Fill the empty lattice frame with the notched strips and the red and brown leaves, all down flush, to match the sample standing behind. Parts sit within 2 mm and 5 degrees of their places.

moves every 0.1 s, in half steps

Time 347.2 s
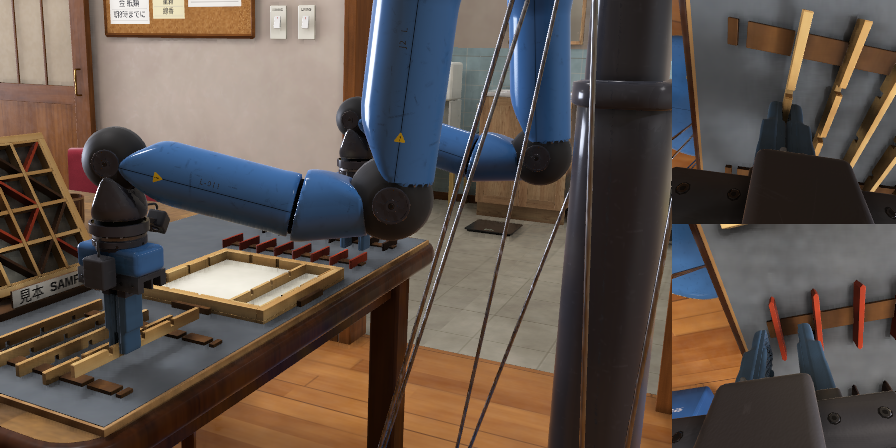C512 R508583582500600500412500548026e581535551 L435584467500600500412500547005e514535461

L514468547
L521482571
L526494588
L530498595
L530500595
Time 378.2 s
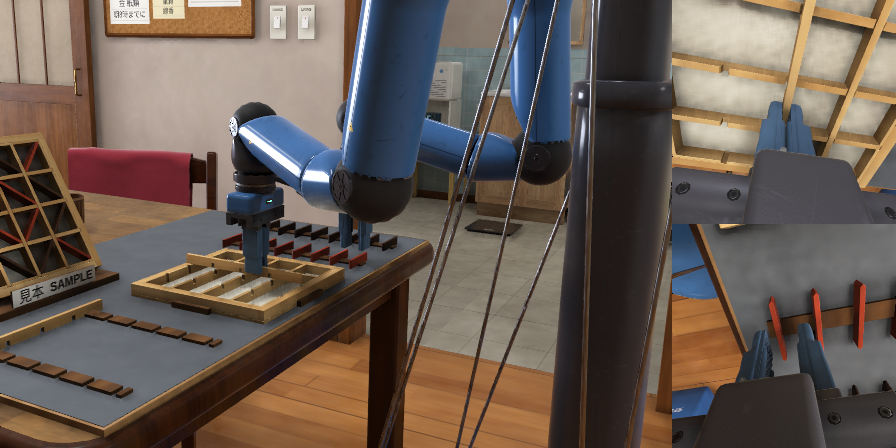C512 R508583582500600500412500548026e581535551 L467583543500600500547500588005e510534476

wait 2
L500500500
L500504500
L502510499
L502514499
hold
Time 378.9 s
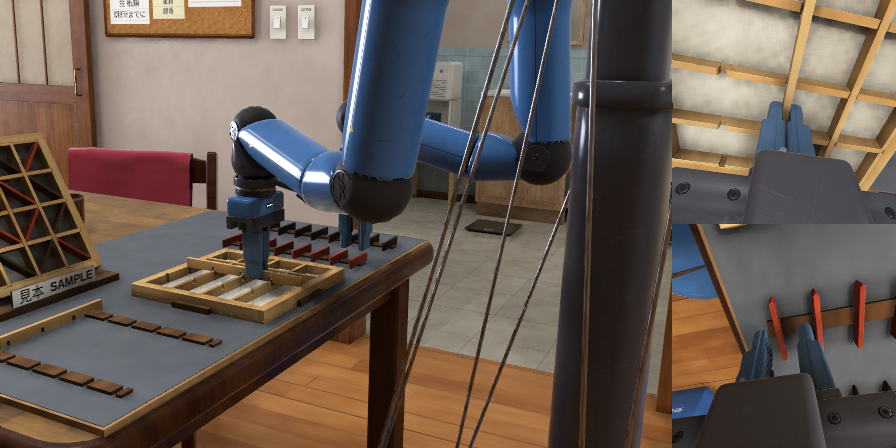C512 R508583582500600500412500548026e581535551 L467585543500600500547500588005e510534476

hold
L500500500
hold
hold
L500506500
L500512500
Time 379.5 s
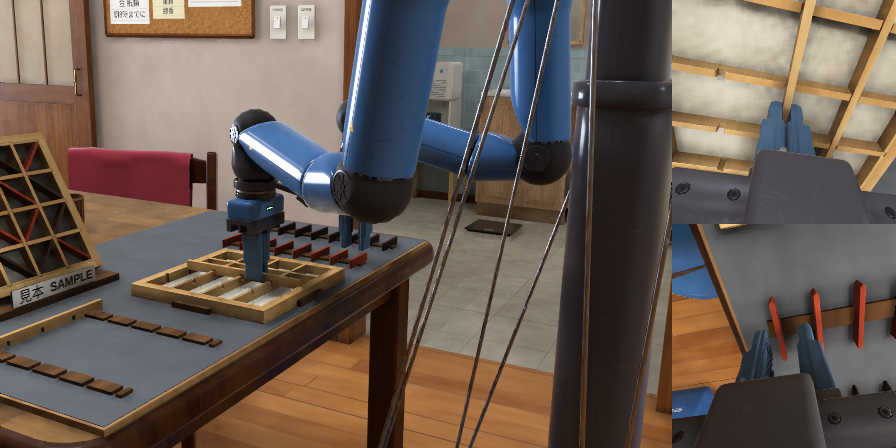C512 R508583582500600500412500548026e581535551 L467586543500600500547500588005e510534475

L500514500
L500512500
hold
hold
L500502500500500500521
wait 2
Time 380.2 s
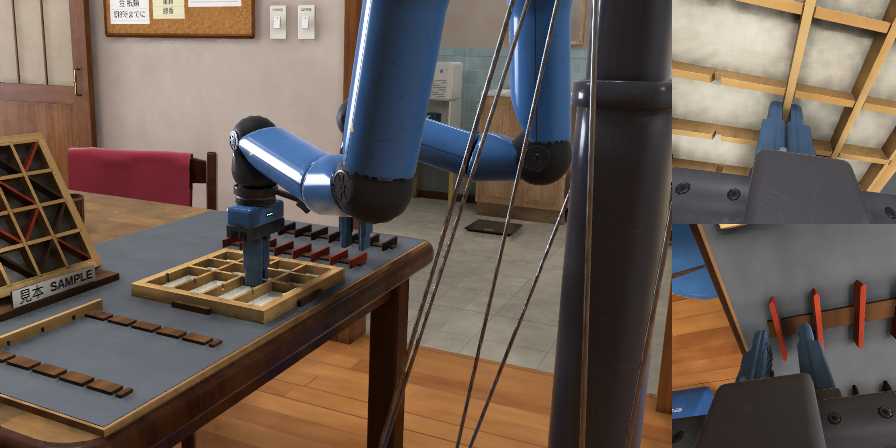C512 R508583582500600500412500548026e581535551 L467588543500600500547500588005e510534475

hold
hold
hold
hold
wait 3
L500476500
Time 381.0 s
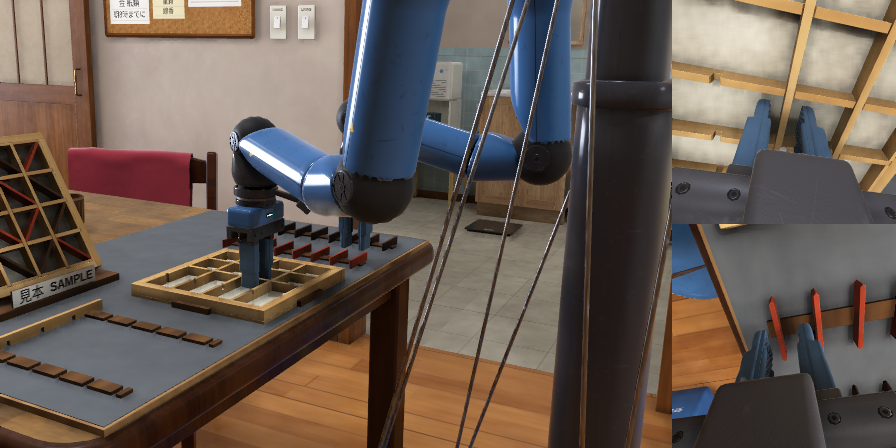C512 R508583582500600500412500548026e581535551 L467588543500600500547500588026e510534475

L499456498500498500500
L487460493500486500500
L477476488500474500500
L464488481500468500500
L454496475500466500500
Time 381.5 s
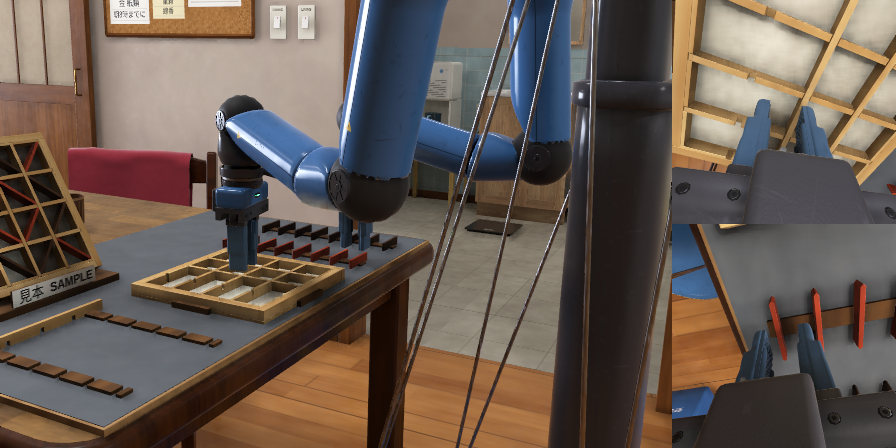C512 R508583582500600500412500548026e581535551 L461580539500600501528500596026e508534476

L451500474500466500500
L451500474500466500500
L453500473500466500500
L453500473498466501500
L451500474498466501500
